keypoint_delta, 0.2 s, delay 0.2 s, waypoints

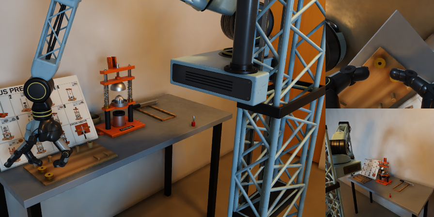R -385 567 990, -1 100 0, -100 -1 9, 37, tips 0 -31 158, 30 125 157, 0 29 160, -30 125 157. Base. Camera 629, 0 34 94, 100 -1 0

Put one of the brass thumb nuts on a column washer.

R500538502496500500504500500t500501500i500500500m500499500r500500500 B500500500
